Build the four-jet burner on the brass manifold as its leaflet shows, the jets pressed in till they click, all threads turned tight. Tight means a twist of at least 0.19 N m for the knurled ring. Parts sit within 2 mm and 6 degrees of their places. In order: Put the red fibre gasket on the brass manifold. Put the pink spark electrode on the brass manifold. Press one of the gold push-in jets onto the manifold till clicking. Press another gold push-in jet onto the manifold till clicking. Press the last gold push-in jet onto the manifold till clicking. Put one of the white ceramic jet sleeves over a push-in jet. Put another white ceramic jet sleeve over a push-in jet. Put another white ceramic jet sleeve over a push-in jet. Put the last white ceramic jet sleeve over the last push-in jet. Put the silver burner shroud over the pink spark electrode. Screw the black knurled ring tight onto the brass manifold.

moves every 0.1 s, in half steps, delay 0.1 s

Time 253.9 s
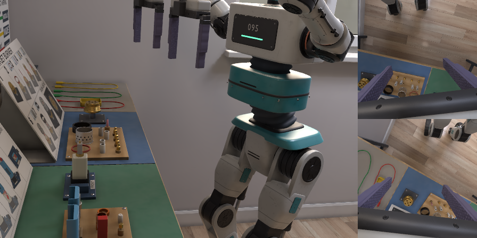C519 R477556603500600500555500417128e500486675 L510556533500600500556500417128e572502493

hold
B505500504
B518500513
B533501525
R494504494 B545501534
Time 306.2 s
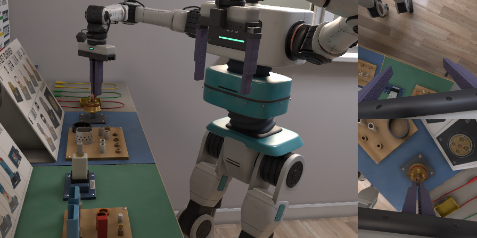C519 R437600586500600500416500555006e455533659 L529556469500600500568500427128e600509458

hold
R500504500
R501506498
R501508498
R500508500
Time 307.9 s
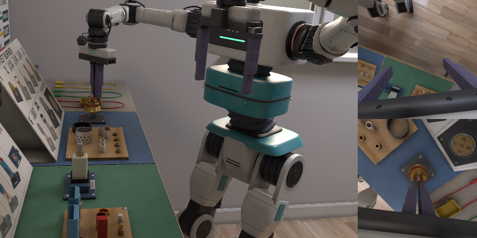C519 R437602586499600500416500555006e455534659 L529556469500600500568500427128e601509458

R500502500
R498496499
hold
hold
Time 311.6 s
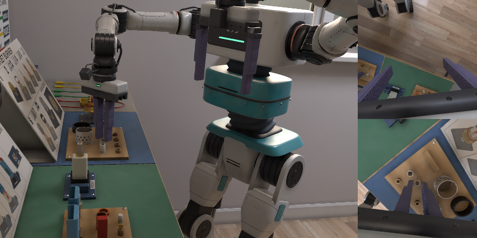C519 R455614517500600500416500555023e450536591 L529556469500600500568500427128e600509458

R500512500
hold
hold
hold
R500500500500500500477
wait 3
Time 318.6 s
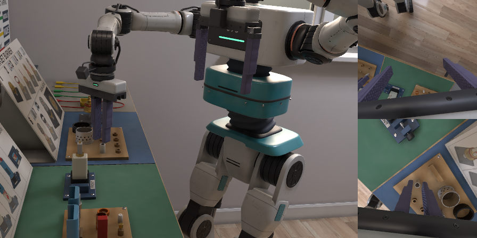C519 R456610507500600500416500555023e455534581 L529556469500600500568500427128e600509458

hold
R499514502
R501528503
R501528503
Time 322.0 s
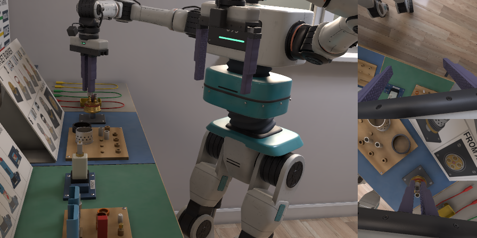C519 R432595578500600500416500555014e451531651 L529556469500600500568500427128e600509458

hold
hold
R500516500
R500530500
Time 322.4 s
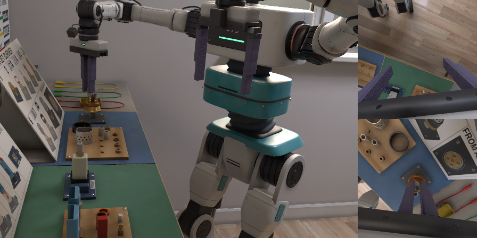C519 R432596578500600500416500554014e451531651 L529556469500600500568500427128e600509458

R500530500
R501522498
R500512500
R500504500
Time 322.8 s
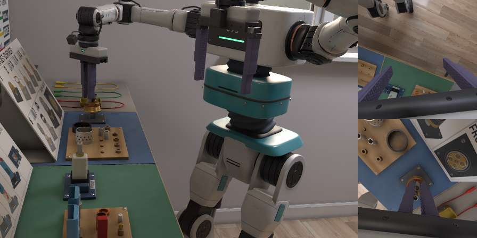C519 R432602578500600500416500555014e451533651 L529556469500600500568500427128e600509458

hold
hold
R500500500500500500510
R500500500500500500509
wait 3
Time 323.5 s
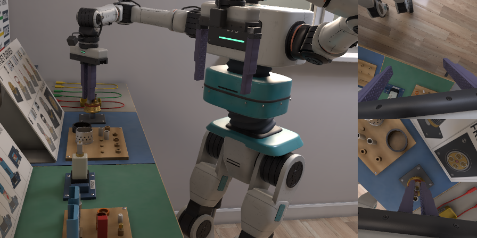C519 R432602578500600500416500555022e451533651 L529556469500600500568500427128e600509458

hold
R500490500500498500500
R501472498500492500500e502484501
R507460485500478500500
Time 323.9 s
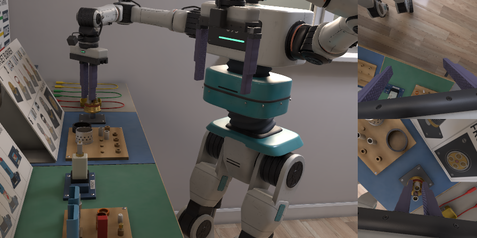C519 R432600578500600500415500553023e451531651 L529556469500600500568500427128e600509458

R515458464500462500500
R522466445500448500500
R528482431500440500500
R532496424500436500500
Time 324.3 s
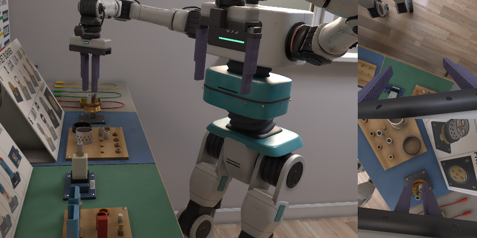C519 R436592569500600500403500523023e448528641 L529556469500600500568500427128e600509458

R534510422500432500500
R532520424500430500500
R530532427500430500500
R525544436498432499500
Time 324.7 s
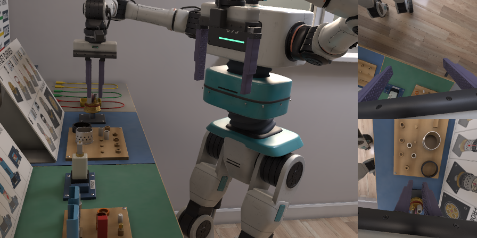C519 R443595552500600501404500471023e445529625 L529556469500600500568500427128e600509458

R522556448498436499500
R516558463498442499500e499516464
R507550481499450502500
R502532492499464502500
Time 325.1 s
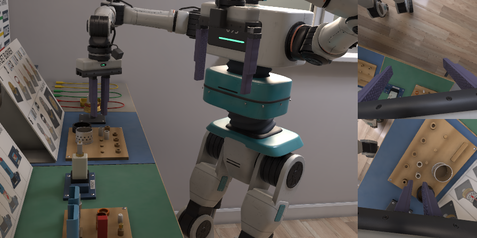C519 R448607542500600501428501430023e445533616 L529556469500600500568500427128e600509458

R501514498498484499500
hold
hold
hold
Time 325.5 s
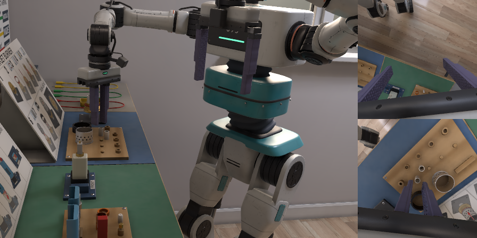C519 R448610542500600500437500422023e445534616 L529556469500600500568500427128e600509458

hold
R502514501
R502528501
R502528501
R500522500
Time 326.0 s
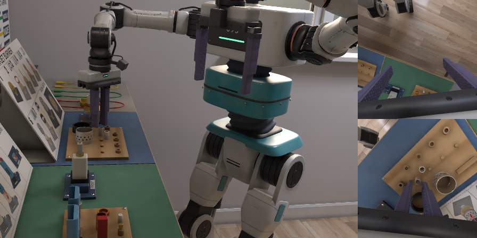C519 R448613542500600500437500423023e445536616 L529556469500600500568500427128e600509458

R500512500
hold
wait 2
R500500500500500500477
hold
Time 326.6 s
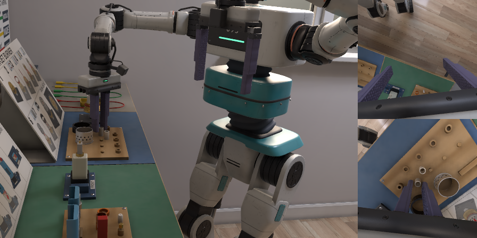C519 R448616542500600500437500423023e445536616 L529556469500600500568500427128e600509458

hold
hold
hold
hold
R500496500
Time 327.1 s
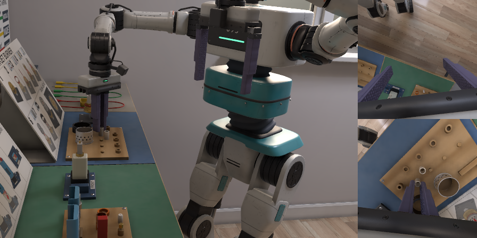C519 R448616542500600500437500423014e445536616 L529556469500600500568500427128e600509458

R499476502
R498454508500498500500
R489436529500496500500
R479428550500496500500
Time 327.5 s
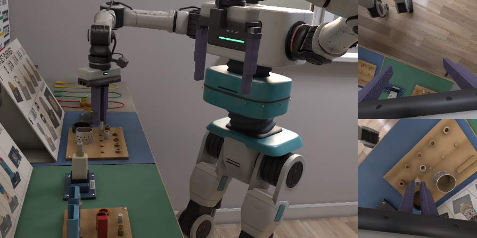C519 R447606544500600500438500422014e445533620 L529556469500600500568500427128e600509458

R472434569500496500500
R466446582503494499500
R464458590503494499500
R463466592503494499500
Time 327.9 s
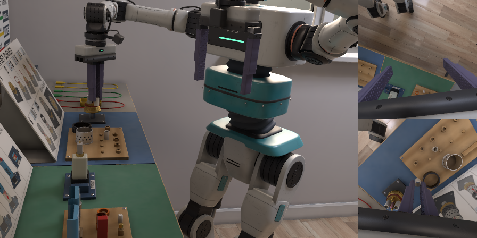C519 R439594562500600499441499419014e447530637 L529556469500600500568500427128e600509458

R462474594503494499500
R463480592502494501500e528496573
R469490577500496500500e526498561
R478504559e521506543
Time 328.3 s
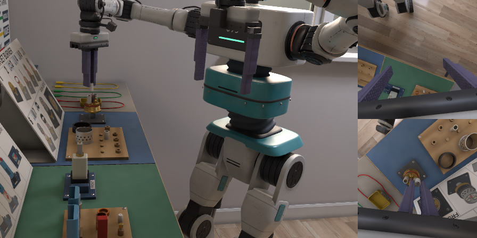C519 R432589581500600499445499417014e453530653 L529556469500600500568500427128e600509458

R487524532503498499500e510514522
R495538509e501514505
R500528500e500504500
hold
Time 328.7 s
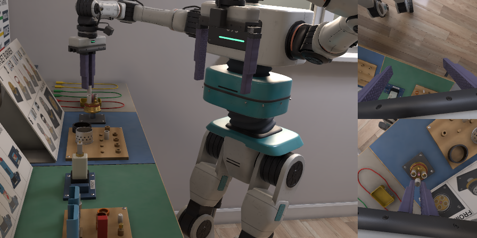C519 R430595585500600500446501416014e454532656 L529556469500600500568500427128e601509458

hold
R500500500
R500504500
R500518500
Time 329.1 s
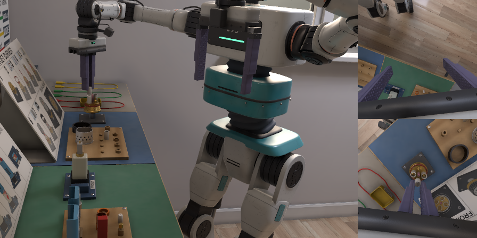C519 R430595585500600500446500416014e454532656 L529556469500600500568500427128e600509458

R501530498
R501530498
R500522500499500502500
R500510500
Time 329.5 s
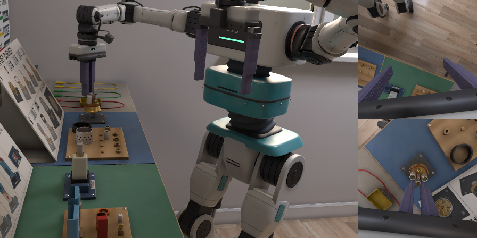C519 R430601585500600500446500416014e454533656 L529556469500600500568500427128e600509458

R500502500
hold
hold
R500500500500500500510
R500500500500500500509
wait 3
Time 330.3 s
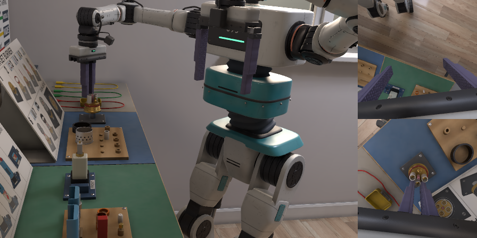C519 R430602585500600500445500416021e454533657 L529556469500600500568500427128e600509458

hold
R500490500
R500470500
R502458497
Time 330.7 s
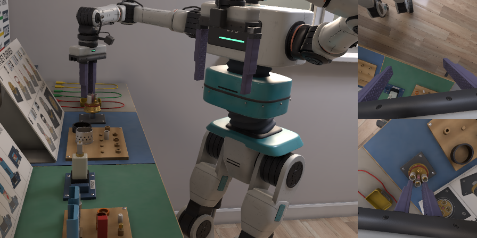C519 R430600585500600500445500416023e454533657 L529556469500600500568500427128e600509458

R506462487
R516476465
R530492439
R539504421
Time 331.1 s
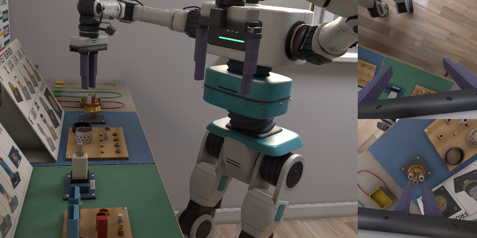C519 R433593580500600500445500416023e451531651 L529556469500600500568500427128e600509458

R543510411e473490425
R543514411e477490423
R543516411e481494423
R543520414e486502416
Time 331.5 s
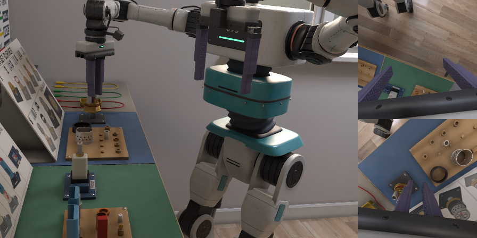C519 R442595560500600500445500416023e446529633 L529556469500600500568500427128e600509458

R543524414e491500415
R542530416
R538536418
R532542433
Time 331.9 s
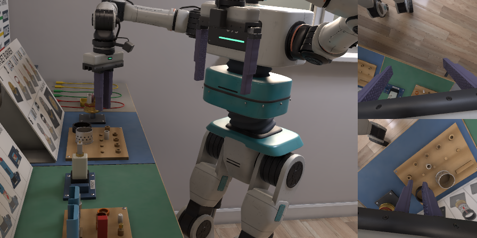C519 R452601541500600501445500416023e445530613 L529556469500600500568500427128e600509458

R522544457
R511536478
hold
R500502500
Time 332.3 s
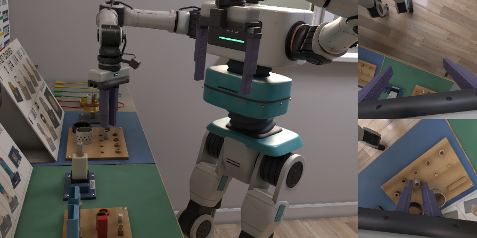C519 R456610533500600501445500416023e446534607 L529556469500600500568500427128e600509458

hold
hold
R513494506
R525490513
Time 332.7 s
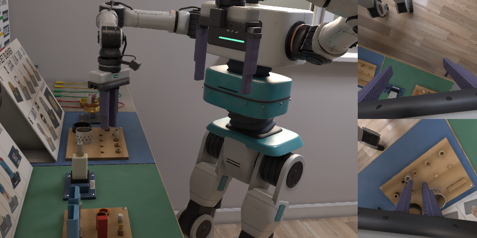C519 R457610533500600500445500416023e446533607 L529556469500600500568500427128e600509458

R530496516
R528506515
R518508509
R505504503
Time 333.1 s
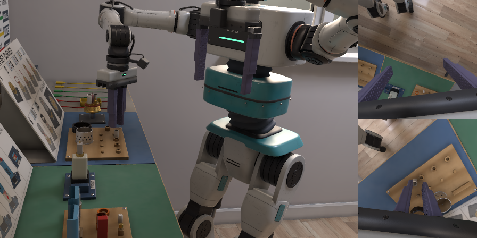C519 R463609536499600500445500416023e445533609 L529556469500600500568500427128e600509458

hold
hold
R502514501
R502528501
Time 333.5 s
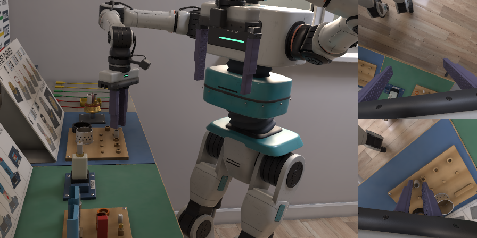C519 R463611537500600500445500416023e445534609 L529556469500600500568500427128e600509458

R502530501
R500522500
R500512500
hold
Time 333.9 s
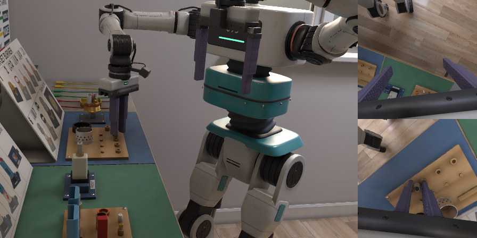C519 R463616537500600500445500416023e445536609 L529556469500600500568500427128e600509458

hold
hold
R500500500500500500477
hold
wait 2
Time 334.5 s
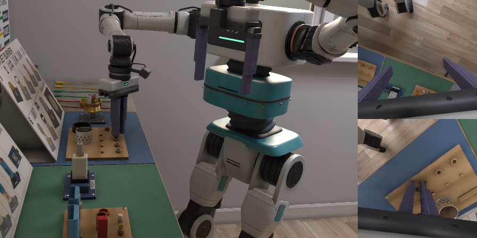C519 R463616537500600500445500416014e445537609 L529556469500600500568500427128e600509458

hold
hold
R499486502
R498464503
R489444519
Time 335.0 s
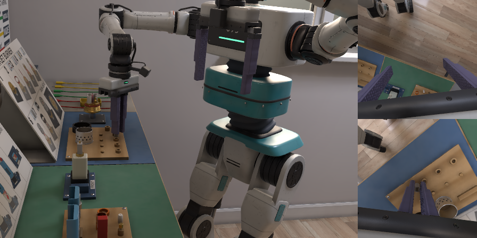C519 R463612537500600500446500416014e445535610 L529556469500600500568500427128e600509458

R476430544
R465434565501500498500
R457446579e504474582
R452460586
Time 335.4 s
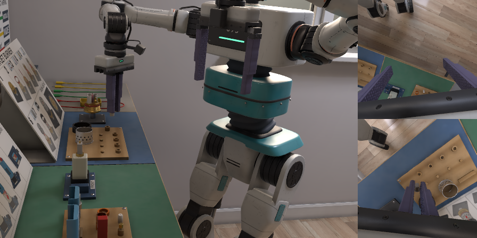C519 R455598550500600499445499416014e445529625 L529556469500600500568500427128e600509458

R450470589
R449480591
R448488593
R454500582
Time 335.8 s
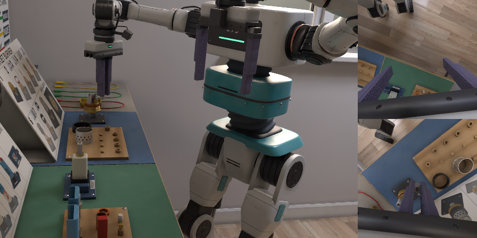C519 R444593570500600499446500416014e449530646 L529556469500600500568500427128e600509458

R467512562
R480514537
R492508514
hold
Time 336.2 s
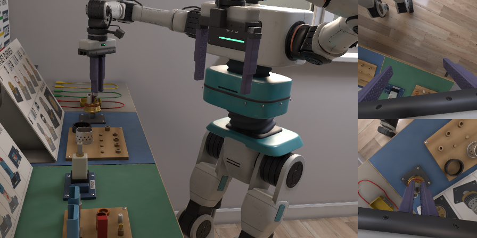C519 R439595579500600500446500416014e452532653 L529556469500600500568500427128e600509458

hold
R500500500
R500508500
R500524500
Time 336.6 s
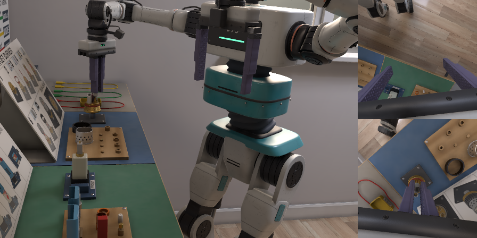C519 R439596579500600500446500416014e452532653 L529556469500600500568500427128e600509458

R500532500
R500528500
R500518500
hold
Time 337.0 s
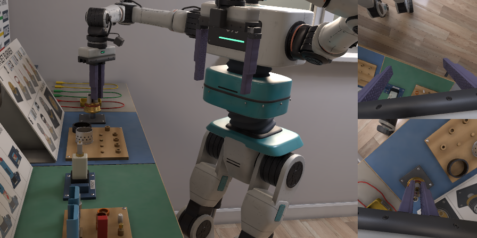C519 R439602579500600500445500416014e452533653 L529556469500600500568500427128e600509458

hold
R500500500500500500540
R500500500500500500540
R500500500500500500540
R500500500500500500537
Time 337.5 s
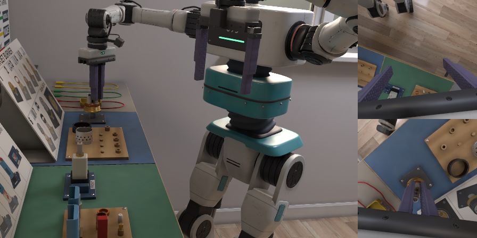C519 R439602579500600500445500416034e452533653 L529556469500600500568500427128e600509458

hold
hold
hold
hold
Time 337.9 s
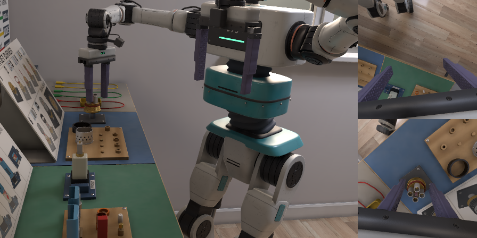C519 R439602579500600500445500416061e452533653 L529556469500600500568500427128e600509458

R500498500
R499482495
R500466484
R501462456e483480459
R499466429e475474433
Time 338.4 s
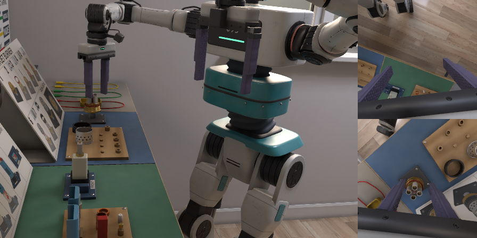C519 R439596575500600500445500416061e450531649 L529556469500600500568500427128e600509458

R499478410
R500490404
R500500404
R500508404
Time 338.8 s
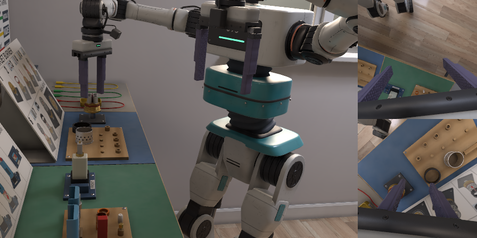C519 R439593554500600501445501416061e446528628 L529556469500600500568500427128e600509458

R500516404
R501526407
R499540413
R499550425
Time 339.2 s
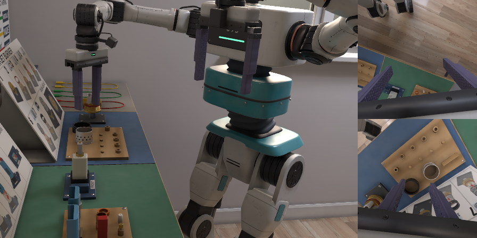C519 R439599533500600501445501416061e446530608 L529556469500600500568500427128e600509458

R498552450
R498548473
R498530492
hold
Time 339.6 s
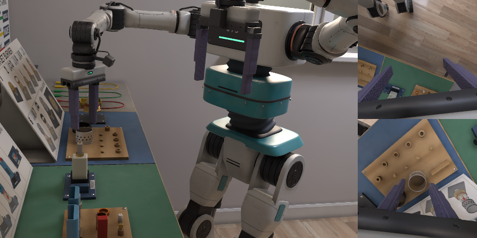C519 R440608526500600501445501416061e447534600 L529556469500600500568500427128e600509458

hold
R500500500
R500502500
R500514500
R502526501
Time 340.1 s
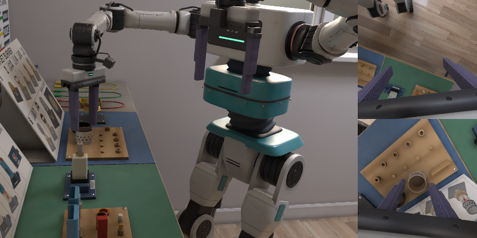C519 R439609526500600500445500416061e447535600 L529556469500600500568500427128e600509458

R502528501
R500522500
R500512500
R500504500
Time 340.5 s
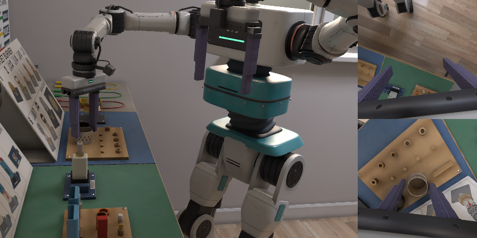C519 R440614526500600500445500416061e447537600 L529556469500600500568500427128e600509458

hold
hold
R500500500500500500460
R500500500500500500460
R500500500500500500460
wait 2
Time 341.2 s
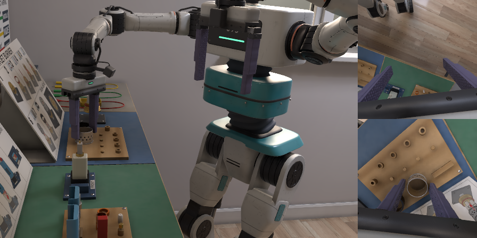C519 R440614526500600500446500416049e447537600 L529556469500600500568500427128e600509458

R500500500500500500490
R500494500500500500490
R499474502500500500490
R498450508e498470511
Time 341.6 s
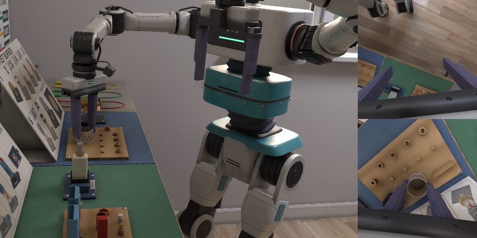C519 R439612526500600500445500416048e447536601 L529556469500600500568500427128e600509458

R498430527
R498420550
R495426570
R493438585
